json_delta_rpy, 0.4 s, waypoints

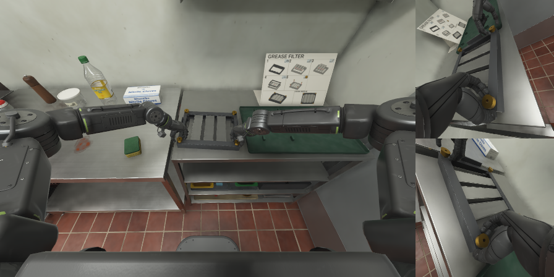R 534 -139 56, -11 -6 -99, 89 45 -13, 36, tips 13 15 104, 20 63 105, 6 63 105, -8 34 52, -18 33 46. L 554 138 57, -5 11 -99, -51 85 12, 35, tips 13 -15 105, 20 -63 105, 5 -63 105, -8 -34 52, -18 -33 47. Base. Head 0 50. Camera 130 0 574, 64 0 -77, 0 -100 0

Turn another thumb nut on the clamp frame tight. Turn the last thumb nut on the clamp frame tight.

{"right": {"position": {"x": 2.6, "y": 0.7, "z": 0.4}, "rotation": {"roll": 0.7, "pitch": -0.7, "yaw": 52.6}, "grip": 0.32, "thumb": {"thumb_x": 0.0, "thumb_y": 5.5, "thumb_z": 0.0}, "index": {"index_x": -0.4, "index_y": -6.0, "index_z": 0.0}, "middle": {"middle_x": 0.0, "middle_y": -5.9, "middle_z": 0.0}, "ring": {"ring_x": 0.0, "ring_y": -0.8, "ring_z": 3.5}, "little": {"little_x": 0.7, "little_y": -0.6, "little_z": 4.1}}, "left": {"position": {"x": 0.5, "y": -1.5, "z": 0.0}, "rotation": {"roll": -1.3, "pitch": 0.2, "yaw": 52.9}, "grip": 0.29, "thumb": {"thumb_x": -0.1, "thumb_y": -6.0, "thumb_z": 0.0}, "index": {"index_x": 0.0, "index_y": 6.4, "index_z": 0.0}, "middle": {"middle_x": 0.0, "middle_y": 6.1, "middle_z": 0.4}, "ring": {"ring_x": 0.0, "ring_y": 0.9, "ring_z": 3.5}, "little": {"little_x": 0.0, "little_y": 0.9, "little_z": 3.2}}, "base": {"forward": 0.0, "left": -0.1, "turn_left": 0.0}}
